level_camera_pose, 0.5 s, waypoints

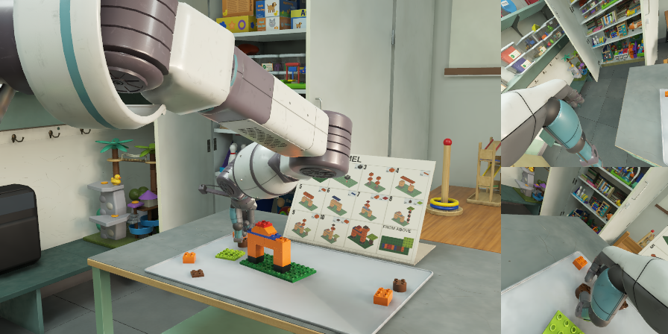R -29 497 1499, 1 100 4, 27 -4 96, 12, tips 25 36 133, 26 81 135, 9 54 93. L -435 56 1384, 0 100 0, 14 0 -99, 119, tips 22 14 152, 30 -130 154, 6 -130 154. Camera 522, 0 18 98, 100 1 0
R493624625501600504527496596012t500500500i500500500m500500500 L391514596500600500514500401119t500500500i500500500m500500500

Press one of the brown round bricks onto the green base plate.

R493625625501600504527495596011t500500499i500499500m500500499
